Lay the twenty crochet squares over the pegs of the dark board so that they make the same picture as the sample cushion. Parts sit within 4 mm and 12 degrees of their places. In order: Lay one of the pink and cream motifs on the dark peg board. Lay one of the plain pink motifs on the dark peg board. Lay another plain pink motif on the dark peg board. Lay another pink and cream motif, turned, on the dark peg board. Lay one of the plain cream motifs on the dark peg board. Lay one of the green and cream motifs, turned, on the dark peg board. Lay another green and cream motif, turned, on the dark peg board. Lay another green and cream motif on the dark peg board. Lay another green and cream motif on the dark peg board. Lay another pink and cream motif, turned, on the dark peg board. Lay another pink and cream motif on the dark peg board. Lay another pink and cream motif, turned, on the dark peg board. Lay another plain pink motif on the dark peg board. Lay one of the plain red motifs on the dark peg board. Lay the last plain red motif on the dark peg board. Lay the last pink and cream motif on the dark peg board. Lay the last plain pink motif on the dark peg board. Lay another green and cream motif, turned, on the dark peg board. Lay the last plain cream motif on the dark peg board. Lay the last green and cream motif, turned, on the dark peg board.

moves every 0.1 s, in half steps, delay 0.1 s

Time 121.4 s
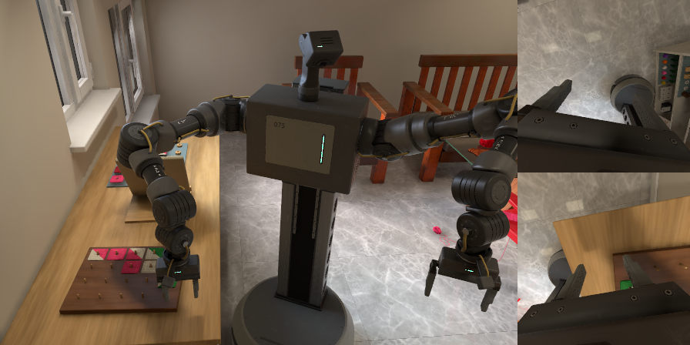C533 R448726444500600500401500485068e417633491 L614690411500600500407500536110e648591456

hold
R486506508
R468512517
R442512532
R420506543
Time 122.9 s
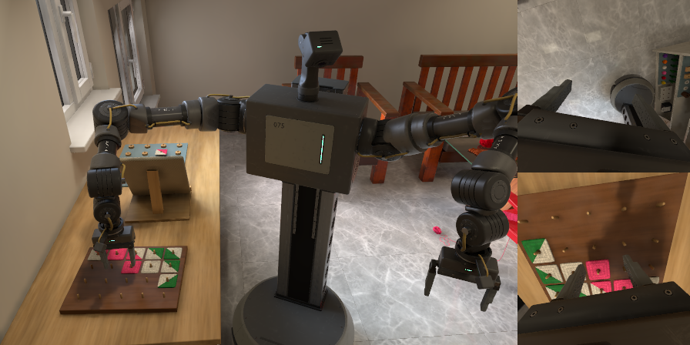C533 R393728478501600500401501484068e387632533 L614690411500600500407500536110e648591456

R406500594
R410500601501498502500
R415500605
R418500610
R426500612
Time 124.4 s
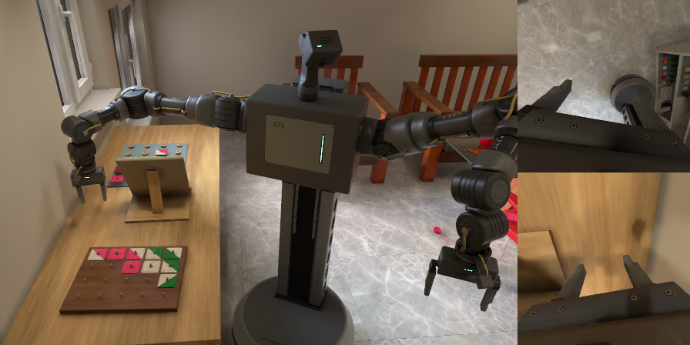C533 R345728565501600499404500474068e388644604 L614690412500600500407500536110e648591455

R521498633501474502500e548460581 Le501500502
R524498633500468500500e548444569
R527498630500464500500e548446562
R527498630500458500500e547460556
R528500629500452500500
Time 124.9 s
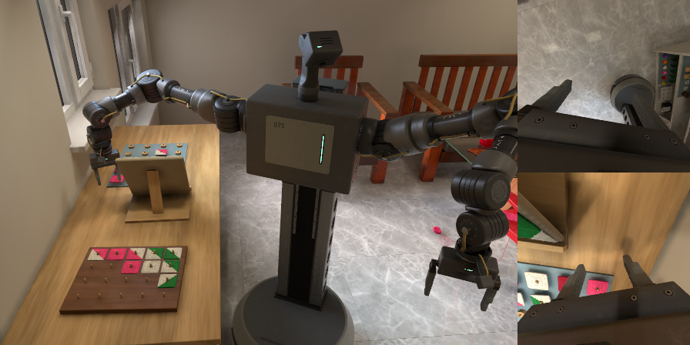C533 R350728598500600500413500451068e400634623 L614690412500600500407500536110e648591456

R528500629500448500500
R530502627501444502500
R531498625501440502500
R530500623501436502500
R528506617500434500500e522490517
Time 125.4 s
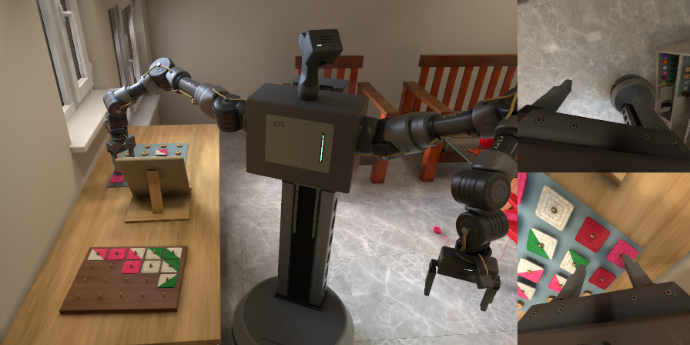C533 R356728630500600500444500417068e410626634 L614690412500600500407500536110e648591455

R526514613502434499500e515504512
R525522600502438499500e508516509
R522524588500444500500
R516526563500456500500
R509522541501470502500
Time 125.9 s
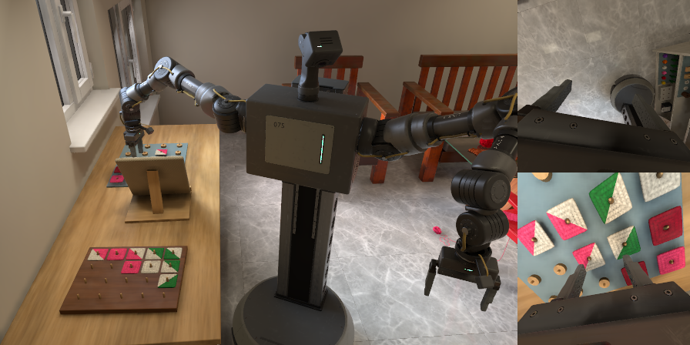C533 R363731657500600499494499400068e413627637 L614690412500600500407500536110e648591456

R504516518
hold
hold
R500498500
hold
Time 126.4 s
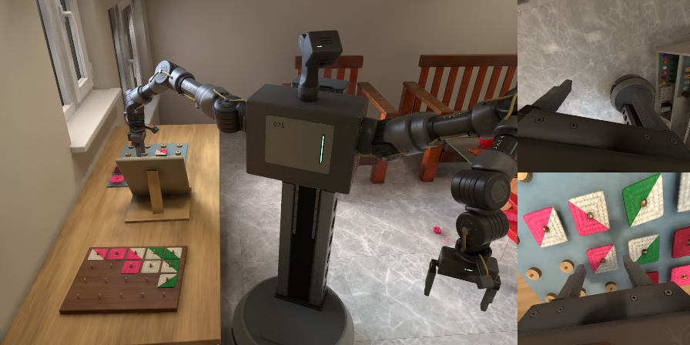C533 R364735662500600500508500400068e413630637 L614690411500600500407500536110e648591456

hold
R500512500
R498524501
R497526499
R498520501
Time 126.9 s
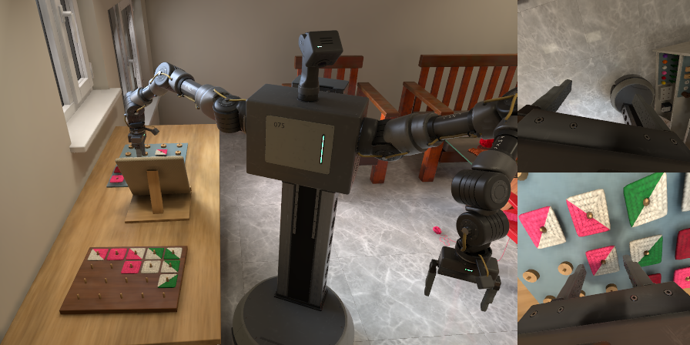C533 R364737663500600500507500400068e413632637 L614690411500600500407500536110e648591456

R500514500
R502508499500500500472
R502504499
hold
hold
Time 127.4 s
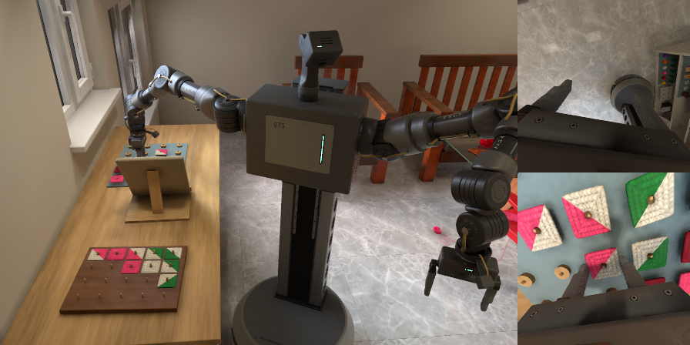C533 R364740663500600500507500400056e412634637 L614690411500600500407500536110e648591456

R500498500
R500488500
R500474500
R497460488500508500500
R495456473500518500500
R490460450500532500500
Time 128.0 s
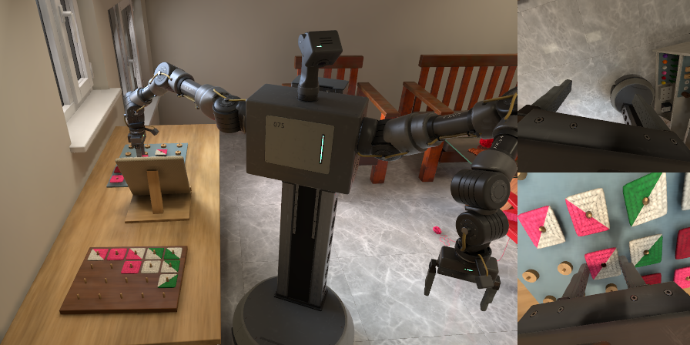C533 R363736662500600500506500400055e413630637 L614690412500600500407500536110e648591456

R484466430499544498500
R480476407499556498500e498492497
R476484393499562498500
R474492382500566500500
R472498376500566500500
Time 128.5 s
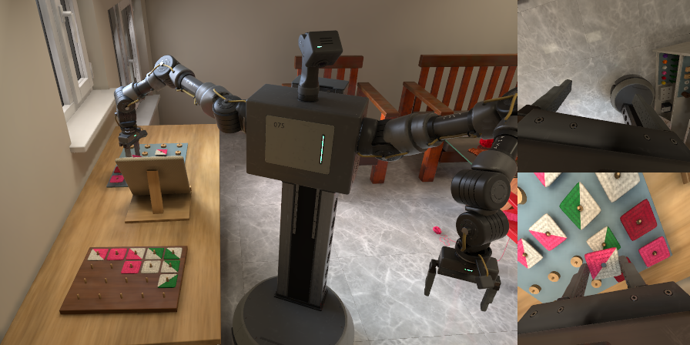C533 R359728643500600500467500406055e413626637 L614690412500600500407500536110e648591456

R471500374500564500500
R471500374500560500500
R472500371500556500500e457534461
R471502370498552501500
R470500368497546499500
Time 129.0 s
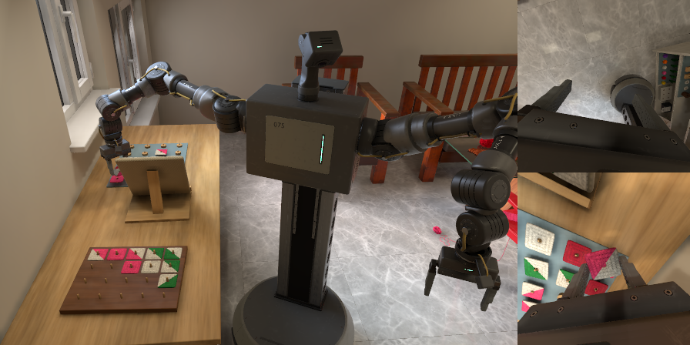C533 R353727612500600501423500436055e405631629 L614690411500600500407500536110e648591456

R470500368499540498500e444512429
R471500367500534500500
R471502367500530500500
R473500366500526500500
R477500366500524500500
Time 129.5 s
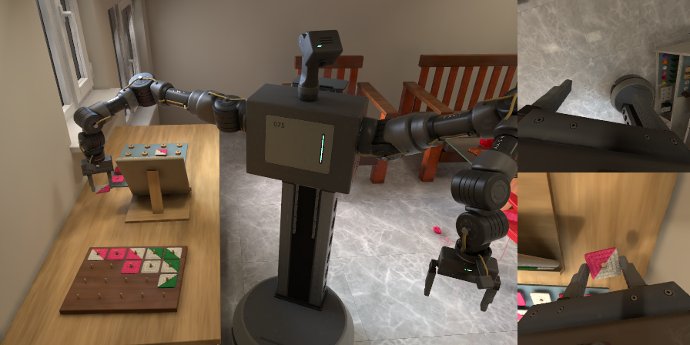C533 R346727578500600500406500465055e392637611 L614690411500600500407500536110e648591455

R490500363500520500500
R503500364500516500500
R514500364500512500500
R521500364500510500500
R526500364500510500500e484510402
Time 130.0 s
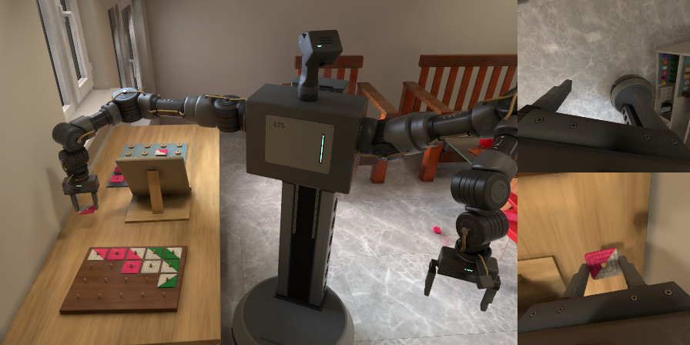C533 R344728544500600500402500482055e383643587 L614690411500600500407500536110e648591455

R530500366500510500500e488496397
R530498366498508501500e490482393
R533500368500508500500e500478387
R536500369500508500500e506470381
R536498369500506500500e514478378
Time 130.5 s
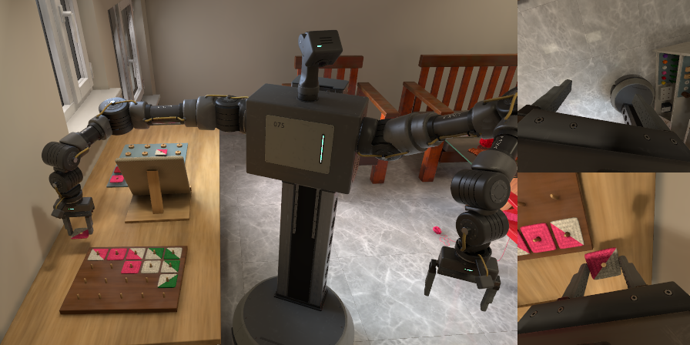C533 R352728510500600500401500490055e380641560 L614690411500600500407500536110e647591456

R535496367498506501500e524490379
R538500368e534504377
R539506370500504500500e546510370 Le500500500
R540512371500504500500
R537516385
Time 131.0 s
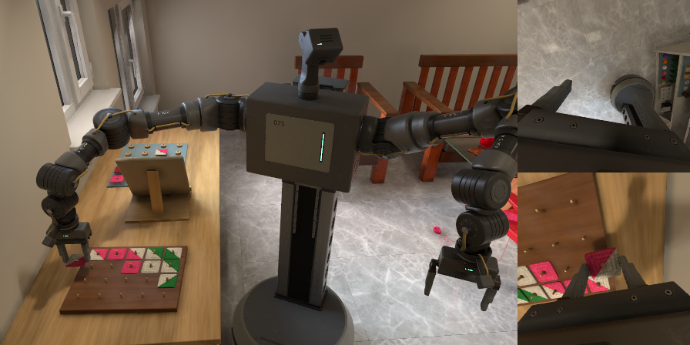C533 R362728477500600500400500495055e388639529 L614690411500600500407500536110e647590455

R534514399
R523518427
R514518454
R505512478
hold
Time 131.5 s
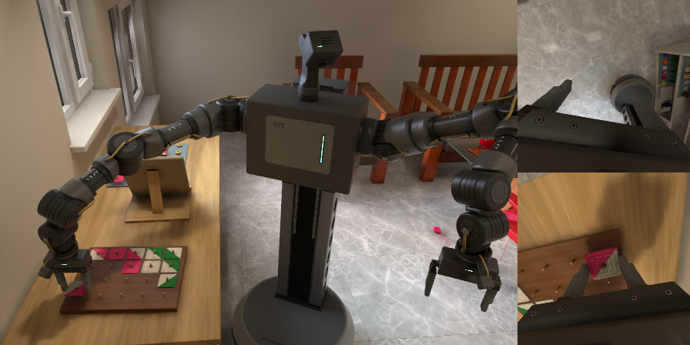C533 R369732455500600500400500496055e405646502 L614690411500600500407500536110e648591456

R497498499
hold
hold
hold
R500506500
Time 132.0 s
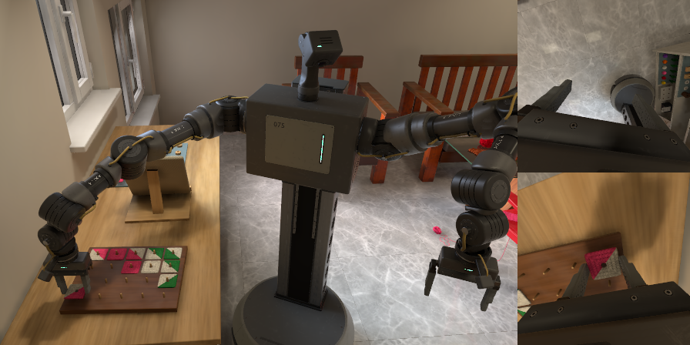C533 R369732454500600500400500496055e407647501 L614690411500600500407500536110e648591456

R500512500
R500518500
R500518500
R501522502
R501524502
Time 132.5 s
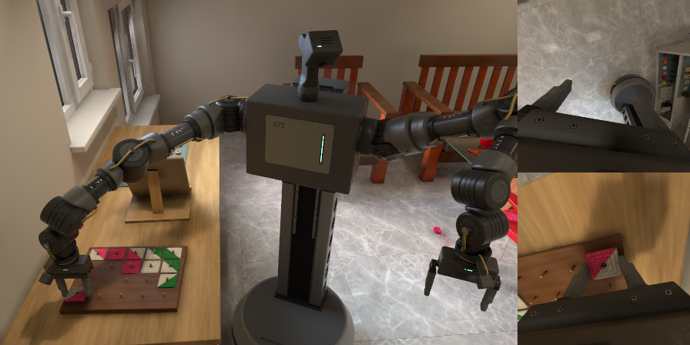C533 R369735454500600500400500496055e408649500 L614690411500600500407500536110e648591456

R500518500
R500512500500500500510
R500504500500500500509
hold
hold
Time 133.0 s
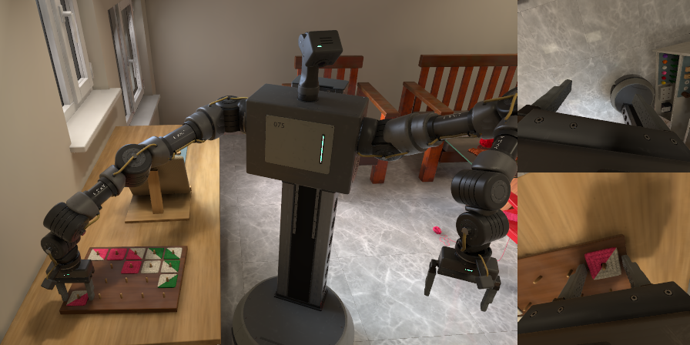C533 R370739454500600500400500496064e409653499 L614690411500600500407500536110e648591456

R500498500500500500504
R500486500
R499474503
R495462515
R491460531
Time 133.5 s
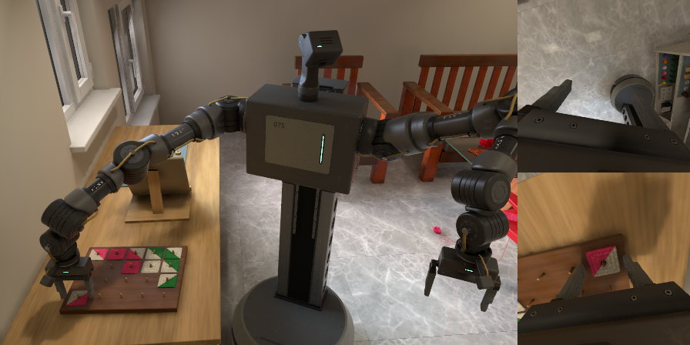C533 R370736454500600500400500496068e408650500 L614690411500600500407500536110e648591456

R481460557
R474468580e428456604
R468476604e425456622
R467484622
R465492633500498500500
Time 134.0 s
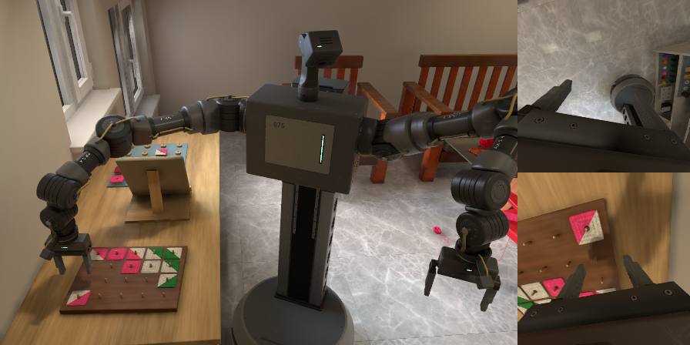C533 R363728472500600500400500496068e392640521 L614690411500600500407500536110e648591456

R464498635
R467502636
R468500633
R469498632502498499500
R470500634
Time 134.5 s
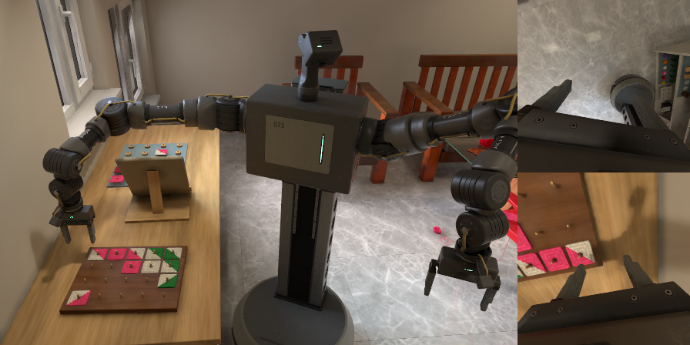C533 R354727506499600500400499495068e381638554 L614690412500600500407500536110e648591456

R474500636
R475500638
R479500636
R481500637500498500500
R485500639
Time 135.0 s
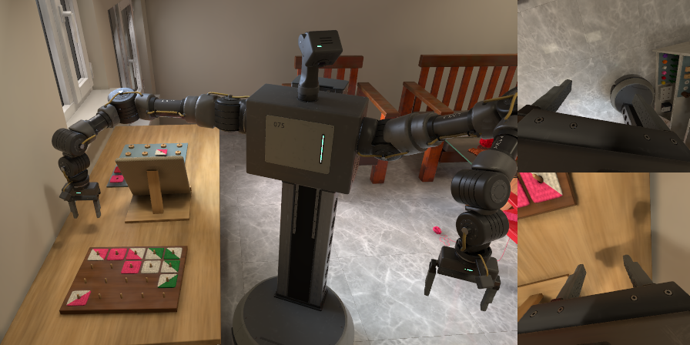C533 R348728540500600500400500494068e382640583 L614690412500600500407500536110e648591456

R490500638
R495502640
R503502637e540496591
R512500636e544474586 Le500500500
R524498636e551454581
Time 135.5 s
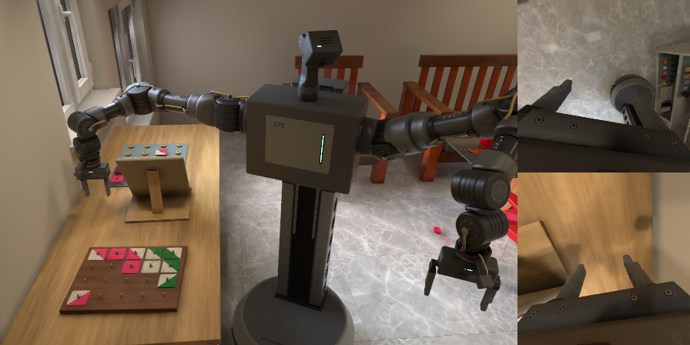C533 R346728575500600500400500493068e390642608 L614690412500600500407500536110e648591456

R537496635e556450583
R547496629500498500500
R559498626
R570502616
R584500612
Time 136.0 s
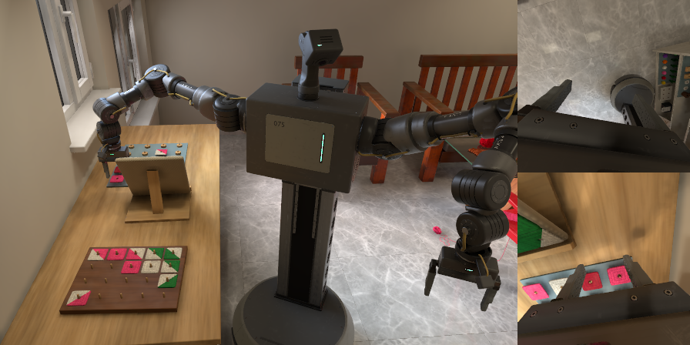C533 R357727608500600500400500492068e405632629 L614690412500600500407500536110e648591455

R592500603500498500500e593484574
R602500596e604484572
R609500588e606488564
R612506581e609490557
R613514571e600482544
